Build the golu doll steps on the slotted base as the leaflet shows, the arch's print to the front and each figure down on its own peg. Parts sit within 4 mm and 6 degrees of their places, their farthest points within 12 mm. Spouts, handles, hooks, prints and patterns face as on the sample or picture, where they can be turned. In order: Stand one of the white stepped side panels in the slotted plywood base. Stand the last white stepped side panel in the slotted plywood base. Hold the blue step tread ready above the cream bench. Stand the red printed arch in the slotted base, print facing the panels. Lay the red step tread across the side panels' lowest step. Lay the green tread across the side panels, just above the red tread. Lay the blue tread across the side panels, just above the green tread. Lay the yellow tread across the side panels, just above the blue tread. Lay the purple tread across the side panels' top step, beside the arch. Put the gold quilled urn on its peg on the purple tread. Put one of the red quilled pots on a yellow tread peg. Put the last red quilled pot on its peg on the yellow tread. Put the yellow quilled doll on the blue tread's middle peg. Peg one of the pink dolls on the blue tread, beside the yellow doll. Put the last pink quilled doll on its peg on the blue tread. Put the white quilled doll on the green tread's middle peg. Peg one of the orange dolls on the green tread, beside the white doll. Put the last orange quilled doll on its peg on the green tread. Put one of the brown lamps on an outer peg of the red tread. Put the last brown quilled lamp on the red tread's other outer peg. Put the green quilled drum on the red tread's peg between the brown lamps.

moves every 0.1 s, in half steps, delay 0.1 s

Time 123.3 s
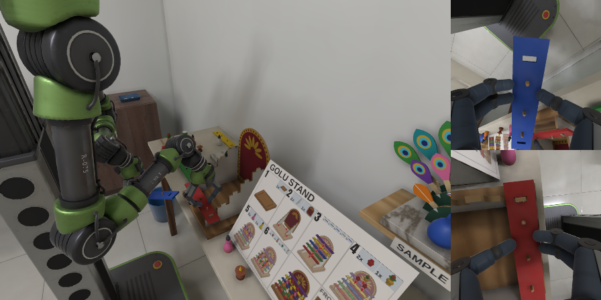C529 R478646410501597476412490454028t500477629i512519628m488526631e420604342 L419649425526594480540508591031t500524628i512475631m488475631e359597497

R498510499
R499516498
R499518498
hold
hold
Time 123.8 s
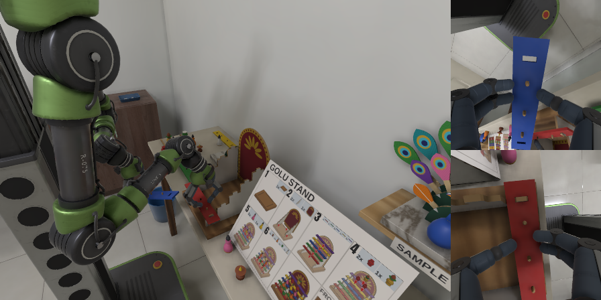C529 R479647411502597476412491454027t500478628i512519628m488528631e420604341 L419649425526594480540508591031t500524628i512475631m488475631e359597497

R497508497
R497502497
hold
R497502497
R497502497
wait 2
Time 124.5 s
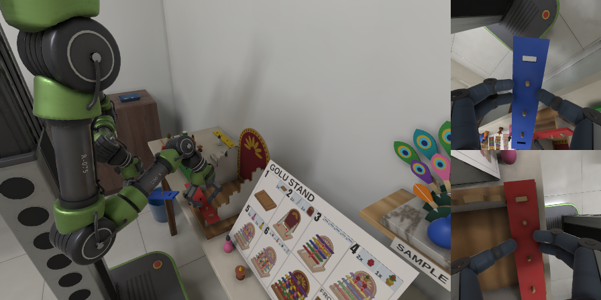C529 R478647410502597476412490454028t500478628i512519628m488527631e420604341 L419649425526594480540508591031t500524628i512475631m488475631e359597497

Rt500503499m500496499
Rt500500499m500501500
Rt500498500i500502500m500502500
Rt500497500i500503500m500503500
Rt500496501i500505500m500505500
Rt500491501i500510501m500507503
Rt500490502m500503500 Lt500494497i500506497m500506497
Rt500490502i500507502m500500499
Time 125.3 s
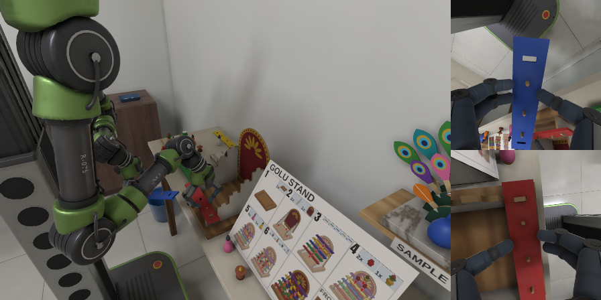C529 R478647410501597476411490455041t500471628i512526629m488533633e420604341 L419649425526594480540508591031t500524628i512475631m488475631e359597497

Rt500497501i500504501m500498498
hold
R498490499t500502500
R500476500
R500456500
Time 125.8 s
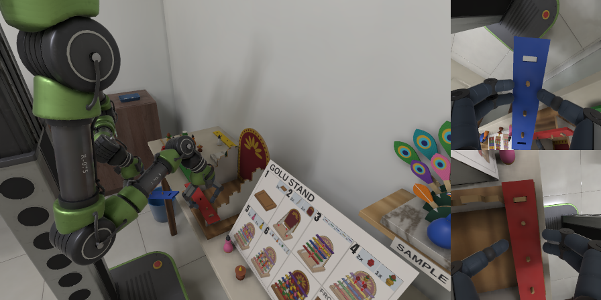C529 R478647410501597476411490455047t500467630i512531630m488532631e420604341 L419649425526594480540508591031t500524629i512475631m488476631e359597497

R500438500
R495424509t500499500i500501501m500501500
R487414524502500501500
R478418550504500501500
R467430578508498502500
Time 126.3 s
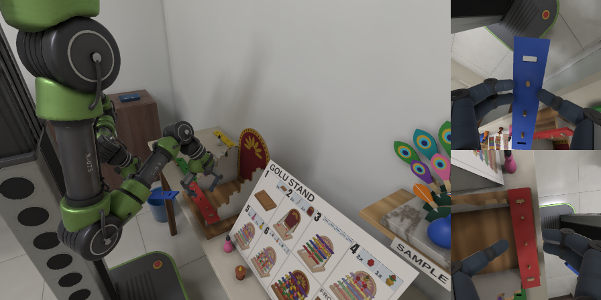C529 R477633412501597477411490454048t500467630i512532631m488532631e422605345 L419649425526594480540508591031t500524629i512475631m488476631e359597497

R458452603510498503500
R449470619512498501500
R448488625512498501500
R445502626512498503500
R445514626514498504500
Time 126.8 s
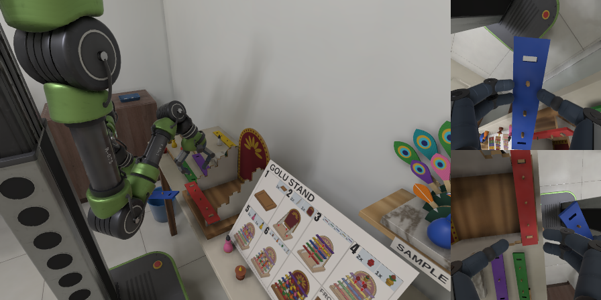C529 R469625434501599483412493453049t500466630i512532631m488532631e431607359 L419649425526594480540508591031t500524629i512475631m488476631e359597497

R445522626514500504500
R448530625514500504500
R448536623514498504500
R449546619514498504500
R451558613512498501500
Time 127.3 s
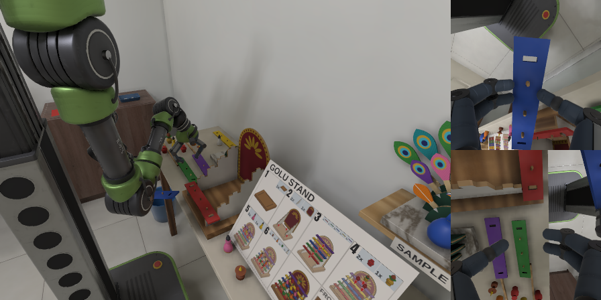C529 R458631460499600491413495451049t500466630i512532631m488532631e434606375 L419649425526594480540508591031t500524629i512475631m488476631e359597497

R457572600512498501500
R465584584
R476584560508498502500
R485574533
R493554512
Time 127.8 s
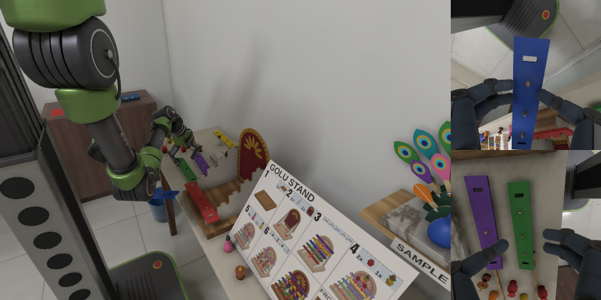C529 R451646479498600497413497450049t500466630i512532631m488532631e433604386 L419649425526594480540508591031t500524629i512475631m488476631e359597497

hold
hold
hold
hold
hold
R502500499499502504500
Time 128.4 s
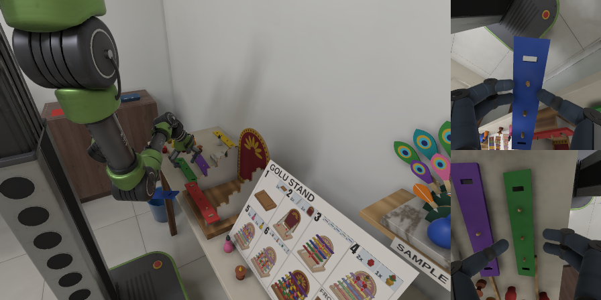C529 R450651480498600498414497450049t500466630i512532631m488532631e433604386 L419649425526594480540508591031t500524629i512475631m488476631e359597497

R506502502495502511500
R512506503491502518500
R515508506487502525500
R513512506487502525500
R510518503487502524500
